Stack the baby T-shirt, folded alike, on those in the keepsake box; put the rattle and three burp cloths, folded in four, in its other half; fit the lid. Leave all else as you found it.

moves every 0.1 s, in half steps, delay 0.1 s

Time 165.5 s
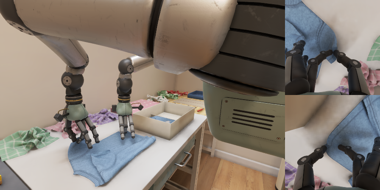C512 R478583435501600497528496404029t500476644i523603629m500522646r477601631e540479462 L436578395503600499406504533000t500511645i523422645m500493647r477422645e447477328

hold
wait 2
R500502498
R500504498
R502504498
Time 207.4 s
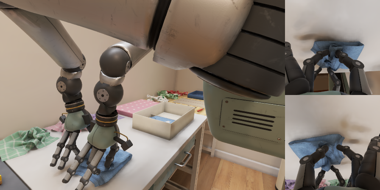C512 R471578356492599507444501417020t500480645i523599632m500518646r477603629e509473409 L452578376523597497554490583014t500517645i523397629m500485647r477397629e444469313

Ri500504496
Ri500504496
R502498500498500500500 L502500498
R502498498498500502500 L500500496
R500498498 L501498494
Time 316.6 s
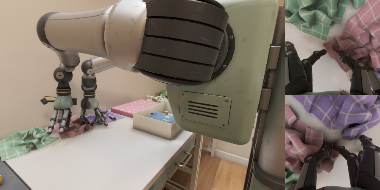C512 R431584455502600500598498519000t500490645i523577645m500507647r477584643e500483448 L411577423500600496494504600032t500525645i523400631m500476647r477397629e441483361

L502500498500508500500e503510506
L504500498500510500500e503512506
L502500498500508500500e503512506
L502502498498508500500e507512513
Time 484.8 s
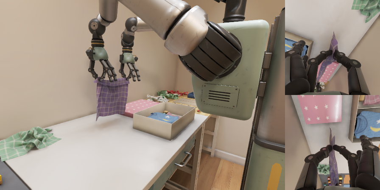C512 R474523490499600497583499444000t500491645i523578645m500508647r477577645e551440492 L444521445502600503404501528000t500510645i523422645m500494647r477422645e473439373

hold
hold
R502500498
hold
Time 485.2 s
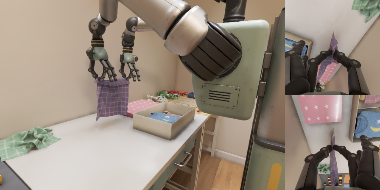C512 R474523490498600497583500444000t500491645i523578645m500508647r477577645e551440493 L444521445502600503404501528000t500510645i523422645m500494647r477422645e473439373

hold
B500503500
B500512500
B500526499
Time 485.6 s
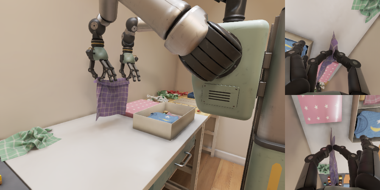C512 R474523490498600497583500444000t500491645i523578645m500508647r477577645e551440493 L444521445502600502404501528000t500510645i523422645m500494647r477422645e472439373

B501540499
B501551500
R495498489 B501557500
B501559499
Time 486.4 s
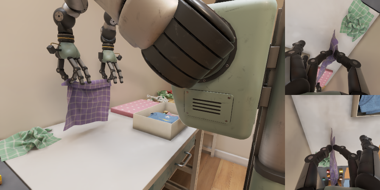C512 R451523456498600497583500444000t500491645i523578645m500508647r477577645e529440459 L421521411502600503404501528000t500510645i523422645m500494647r477422645e449439340

B500512500
hold
hold
hold
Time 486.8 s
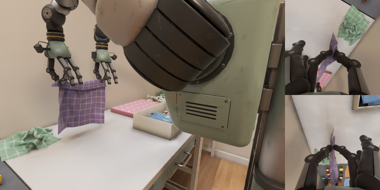C512 R447523450498600497583500444000t500491645i523578645m500508647r477577645e525440454 L417521406502600503404501528000t500510645i523422645m500494647r477422645e445439334

hold
hold
hold
hold
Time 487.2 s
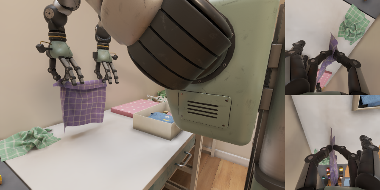C512 R447523451498600497583500444000t500491645i523578645m500508647r477577645e525440454 L417521406502600503404501528000t500510645i523422645m500494647r477422645e445439334

hold
hold
hold
R505504494 L505504494
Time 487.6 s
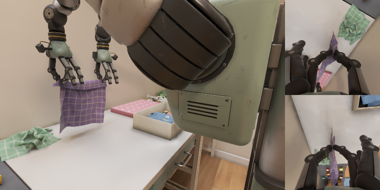C512 R448523451498600497583500444000t500491645i523578645m500508647r477577645e525440454 L417521406502600503404501528000t500510645i523422645m500494647r477422645e445439334

R509510493 L509510493
R513518489 L513518489
R517522486 L519524486500498500500
R524524482498498500500 L526526480
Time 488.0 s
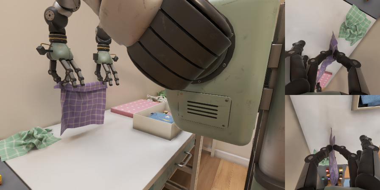C512 R449525450498600497583500444000t500491645i523578645m500508647r477577645e525441455 L419524405502600503404501528000t500510645i523422645m500494647r477422645e444440332

R530524481498498498500 L532526477498500498500
R532522481498500498500 L537526475498500496500
R530522479496500496500 L537524475498500496500
R530524481 L535526475
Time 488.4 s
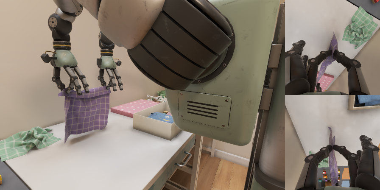C512 R454531446499600496583498444000t500491645i523578645m500508647r477577645e528443460 L425530401503600502404503527000t500510645i523422645m500494647r477422645e440442327

R530526481498500498500 L532530477498500498500
R530528481 L532530479498500498500
R530530479 L530530479
R530530481 L530532479
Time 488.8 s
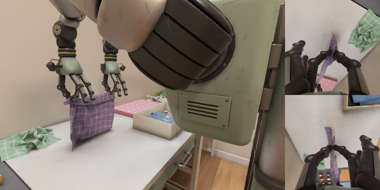C512 R461537442501600495583496444000t500491645i523578645m500508647r477577645e531446464 L432537396505600501404505527000t500510645i523422645m500494647r477422645e437445323

R530532481498500498500 L530534479498500498500
R530534481 L530534479e492512495
R528534481 L530534481
R530532481 L530534481
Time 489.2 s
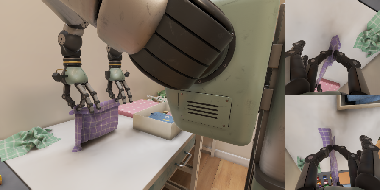C512 R467544437502600494583495444000t500491645i523578645m500508647r477577645e532449467 L439544392506600500404506527000t500510645i523422645m500494647r477422645e435448320

R530532481498500498500e499512508 L530534481500500498500
R530534481 L530534481
R528534481 L528534479
R530534481 L528534479498500500500
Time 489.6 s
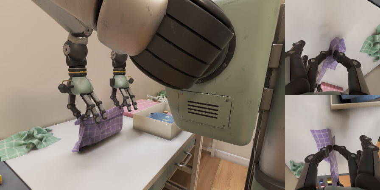C512 R474553433503600494583494444000t500491645i523578645m500508647r477577645e533453470 L446553387507600500404507527000t500510645i523422645m500494647r477422645e432453318

R530532481 L530532479498502498500
R530530481498500500500 L532532479
R530530479498500498500 L530532479
R532532479 L530532479498500498500
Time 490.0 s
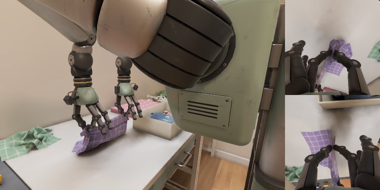C512 R479560429503600493583493444000t500491645i523578645m500508647r477577645e533457472 L452560383508600499404508528000t500510645i523422645m500494647r477422645e430456318

R532532479498500498500 L532532479
R532530479 L532530479e495514506
R534530477 L532532477498500498500e495514508
R534530477498500498500 L532530477
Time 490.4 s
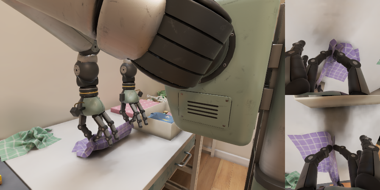C512 R486567425505600492583491444000t500491645i523578645m500508647r477577645e532461474 L458567378509600498404509528000t500510645i523422645m500494647r477422645e429460319

R534530479 L532528479
R534528479498498498500e492514499 L532528477498500498500
R534524477498500498500 L534526477498500496500
R532520479498500496500 L532522479498500496500
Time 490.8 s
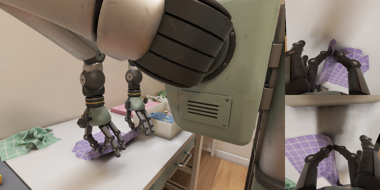C512 R493574420506599491583490445000t500491645i523578645m500508647r477577645e530465474 L465574374510599497404511528000t500510645i523422645m500494647r477422645e428464320

R528516483498500496500 L526516480496500496500
R521512486498500498500 L519512486
R515506489498500498500 L515506489
R509502495 L509502493
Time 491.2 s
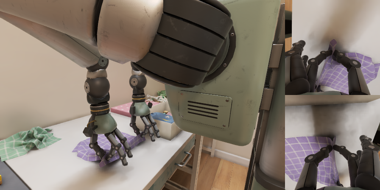C512 R499578416509599490582487445000t500491645i523578645m500508647r477577645e529468474 L471578370513599495405514527000t500510645i523422645m500494647r477422645e427468321

hold
hold
hold
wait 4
R500498498500500502500t500510494i500504498m500483491r500505498 Lt500491495i500495498m500517491r500495498
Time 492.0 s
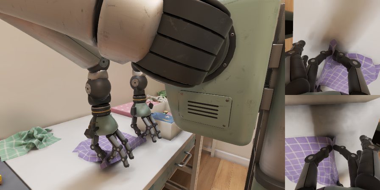C512 R499578415510599489582486445000t500491645i523578645m500508647r477577645e529468475 L472578369513599495405514527000t500510645i523422645m500494647r477422645e427468321

R502496498t500496498i500513493m500500497r500516492 L502496500t500504499i500488494m500499497r500487493
R502496498502500502500t500484500i500518489m500514500r500519489 L502496500502500502500t500515500i500482489m500484499r500482489
Rt500482501i500515490m500518501r500515490 Lt500517500i500486491m500480500r500486491
Rt500484501i500512491m500517502r500510492 L500498498t500515500i500488491r500488492
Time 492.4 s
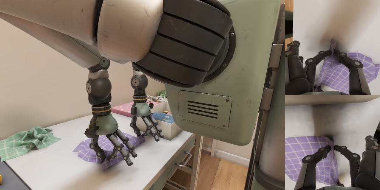C512 R499578415508599490582488445013t500484644i523592638m500514646r477593637e529468475 L472578369512599496405513527013t500517645i523409637m500487645r477408637e427468321

Rt500492500i500509493m500508500r500508494 Lt500508500i500492494m500492501r500492494
Lt500503500i500494496r500494495
hold
Li500499499
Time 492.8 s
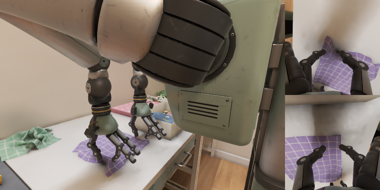C512 R499578415508599490582488445035t500473645i523603629m500526646r477602630e529468474 L472578369512599496405513527035t500527645i523398629m500475647r477398630e427468321

hold
Li500498498
R502496500
R502488500 L502490498
R500480500502500502500 L500478498500504502500
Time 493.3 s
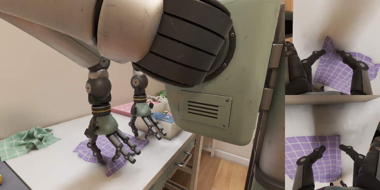C512 R499578415508599490582488445035t500473645i523603629m500526646r477601630e529468475 L472578369512599496405513527035t500527645i523399631m500475647r477397629e427468321

R500470500504500502500r500502498 L498468500502508504500
R498464502506500503500 L496464502501508506500e510468497
R491472507506500503500 L487472505501510506500e510472499
R485484513506500503500 L479484510502514504500e506484499
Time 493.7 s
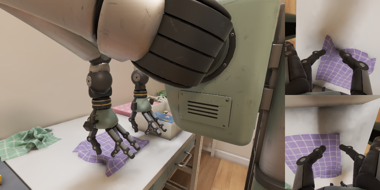C512 R499572416507599493583490444035t500473645i523603629m500526646r477601631e531463474 L471572369509600496406510532035t500527645i523399631m500475647r477397629e428463320

R474492520506500505500 L466492521502514504500e504492504
R461494524 L455494528504514504500e504494504
R457496526504500502500 L453496532504514504500
R457498526506500505500 L455498532501512506500
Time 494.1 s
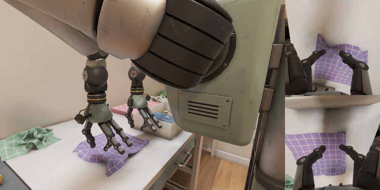C512 R493569420504600496583494444035t500473645i523603629m500526646r477601631e530461473 L463570374506600497409506542035t500527645i523399631m500475647r477397629e429460320

R459502524 L457502528501512506500
R461508524502500502500e489502493 L461506526504512504500
R466510521502500502500 L467510525504512502500
R470510517502500504500 L472512521502510502500
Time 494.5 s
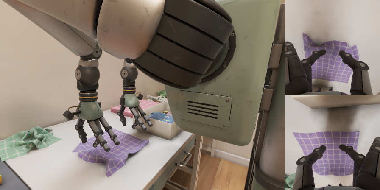C512 R483570426503600498583497444035t500473645i523603629m500526646r477601631e528461471 L453571380502600498414503550035t500527645i523399631m500475647r477397629e429460322

R479510514 L480510516502506502500
R485508509502500502500 L489506511502504502500
R494502503 L496502504
hold
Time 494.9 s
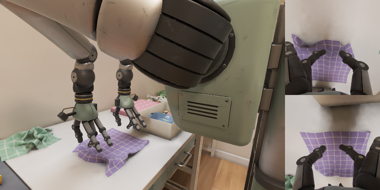C512 R478573429501600499583499444035t500473645i523603629m500526646r477601631e526463471 L448573384501600499417501555035t500527645i523399631m500475647r477397629e429462324

hold
hold
R506502499 L504500498
R511504495 L507502495500502500500
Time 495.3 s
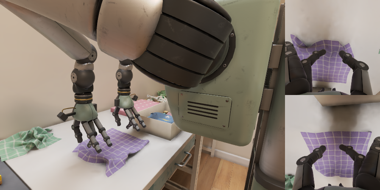C512 R478573430501600499583499444035t500473645i523603629m500526646r477601631e526463471 L448573384501600500417501555035t500527645i523399631m500475647r477397629e429462324

R517506494 L511506491
R519508492 L515510491
R521514492 L517514490
R521518492 L517518488
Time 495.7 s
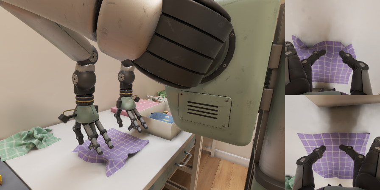C512 R481574428501600500583499444035t500473645i523603629m500526646r477601631e527464472 L450575383501600500417501556035t500527645i523399631m500475647r477397629e429463324

R519520494 L515520489
R517522494 L513520493
R513522495 L509522495e499512512
R506518497 L507520495e499510510
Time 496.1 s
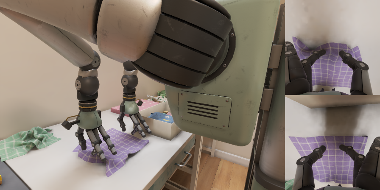C512 R485580427501600500583499444035t500473645i523603629m500526646r477601631e526468473 L453580381501600500417501556035t500527645i523399631m500475647r477397629e428466326

R504514498 L504514496
R504510498 L504510498
R502504498
L502500498
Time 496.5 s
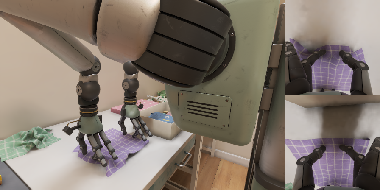C512 R485583427501600500583499444035t500473645i523603629m500526646r477601631e526469473 L454583381501600500417501556035t500527645i523399631m500475647r477397629e428467327

hold
hold
R502500500
R502502500 L502502498
R502504498 L502504498
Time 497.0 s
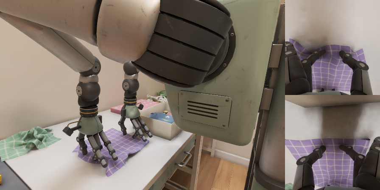C512 R485583427501600500583499444035t500473645i523603629m500526646r477601631e526470473 L454583381501600500417501556035t500527645i523399631m500475647r477397629e428468327

R500504498 L502504500
R500504498 L500504500
R502504498 L500504498
L500504498
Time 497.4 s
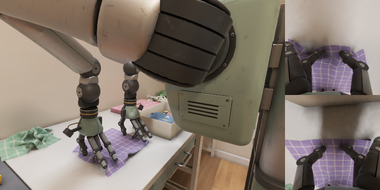C512 R485584427500600500583500444035t500473645i523603629m500526646r477601631e525470473 L454584381501600500417501556035t500527645i523399631m500475647r477397629e428468327

Rm500499501 L500506498
R502506498
L500504498
Lt500500501
R502504500t500500501m500500501
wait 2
Rt500499501
R502506498t500502500m500498500r500502498 Lt500499500i500498498m500502500
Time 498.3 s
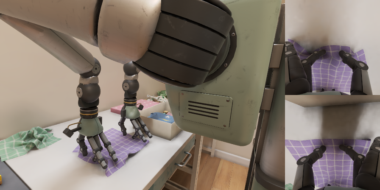C512 R485584427500600500583500444034t500473645i523603629m500525647r477601631e525470473 L454584381500600500417500556035t500527645i523399631m500474647r477397629e428469327

Rt500505500m500494500 L502504498t500495500m500505500
R502504498t500505500
Rt500505500m500495500 Lt500495500m500505500
Rt500505500m500495500 Lt500495500m500505500
Rt500505500m500495500 Lt500496500m500505500
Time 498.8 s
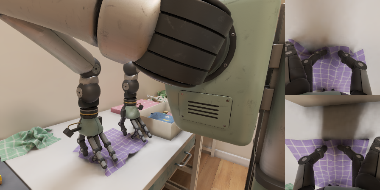C512 R485584427500600500583500444025t500477645i523603629m500520647r477600631e525470473 L454584381500600500417500556026t500523645i523400631m500479646r477397629e428469327

Rt500505500m500495500 Lt500496500m500505500
Rt500505500m500495500 Lt500496500m500504500
R504504498t500504500m500495500 Lt500496500m500504500
Rt500504500m500495500 L502504498m500504500
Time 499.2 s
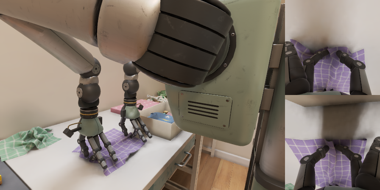C512 R485584427500600500583500444012t500483645i523603629m500514646r477600631e525470473 L454584381500600500417500556015t500518644i523400631m500485646r477397629e428469327

Rt500504500m500496500 Lt500497501m500504501
Rt500504500m500496500 Lt500497501m500504501
Rt500504500m500496500 L500506498t500497501m500504501
R502506498m500495500 L500506498t500496500m500505500
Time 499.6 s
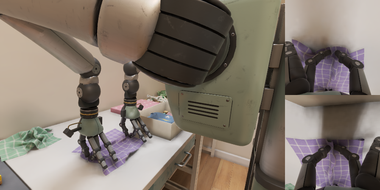C512 R485584427500600500583500444005t500487644i523603629m500510646r477600631e525470473 L454584381500600500417500556007t500514645i523400631m500489647r477397629e428469327

Rt500504500m500495500 Lt500496500m500505500
R504506498t500502499m500496498r500502498 L500504498t500496500m500505500
Rt500508497i500498502m500488495r500499500 Lt500498500m500505500
R502504500t500514494i500494505m500480490r500497503 Lt500495498i500499499m500508496r500502501
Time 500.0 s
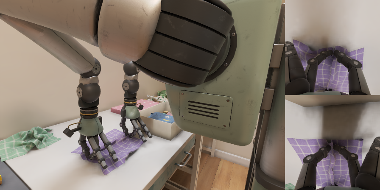C512 R485584427500600500583500444003t500487645i523603629m500508647r477600631e525470473 L454584381500600500417500556000t500511645i523400631m500494647r477397629e428469327

Rt500515493i500492506m500479489r500495504 Lt500489495i500502501m500517491r500506505
R504504498i500493505r500495504 Lt500484493i500505504m500523487r500506505
R504504498i500494505r500494504 Li500506505r500506505
Ri500493504r500495504 Li500504503r500506505
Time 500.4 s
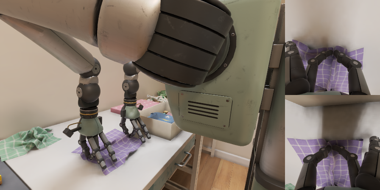C512 R485584427500600500583500444000t500489644i523594636m500505645r477594636e525470473 L454584381500600500417500556000t500511645i523406636m500494646r477403633e428469327

Ri500493504r500496503 Li500503502r500507505
Ri500493504r500495503 Li500503502r500507504
R504506498i500493504r500498501 Li500503502r500507504
Ri500493504 Li500503502r500507504
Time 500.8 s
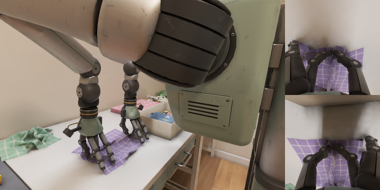C512 R485584427500600500583500444000t500489644i523587640m500505645r477589640e525470473 L454584381500600500417500556000t500511645i523410639m500494646r477410639e428469327

Ri500493503r500498501 Lr500507504
R504504498i500495502r500496502 Li500502501r500507504
Lr500507503
Rr500496502 Li500501501
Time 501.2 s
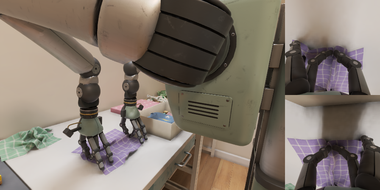C512 R485584427500600500583500444000t500489644i523579644m500505645r477586642e525470473 L454584381500600500417500556000t500511645i523413641m500494646r477418643e428469327

Rr500496502 Li500502501
Li500502501
Rr500497501 Li500500499
R502506498 Li500501500
Rr500497501 Li500503501
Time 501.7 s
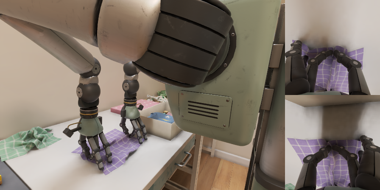C512 R485584427500600500583500444000t500489644i523578645m500505645r477580644e525470473 L454584381500600500417500556000t500511645i523415642m500494646r477423645e428469327

R504504498 L502506498i500505503
Li500505503
L502504498i500504502
Li500501500
